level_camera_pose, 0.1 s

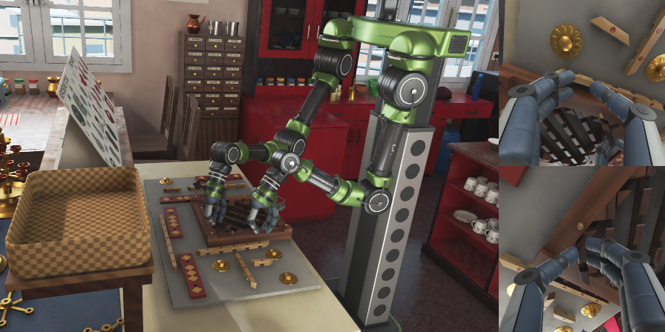R -62 731 1299, 6 99 10, 46 -12 88, 6, tips 0 -12 145, 12 12 146, -12 12 146. L 94 710 1222, 0 100 0, -82 0 -58, 19, tips 0 19 145, 12 -17 147, -12 -18 146. Base. Camera 808, 3 37 93, 100 -8 0
R485683575506599510546488588006t500500500i500500500m500500500 L523677556500600500418500442019t500500500i500500500m500500500 B500500500

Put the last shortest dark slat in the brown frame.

R485685575505599510545488588000t500516493i500486494m500485494 Lt500499500
